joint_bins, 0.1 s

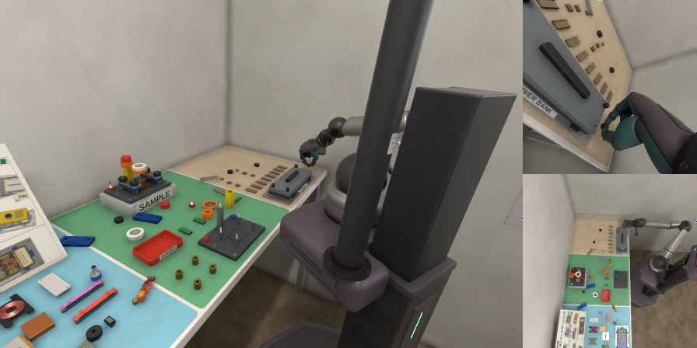R joints 94 70 81 114 -95 33 -10, 497 -246 71, 21 -37 -90, 87 49 0, 2, tips 15 35 124, 16 58 126, 6 45 63, -10 43 56, -22 42 51. Torso joints 624. Base. Camera -301 518 487, 77 -50 -41, -52 -85 6

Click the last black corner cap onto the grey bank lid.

128 128 128 128 128 128 128 0 128 126 129 127 130 130 128 127 128 128 128 128 128 128 128 128 128 128 128
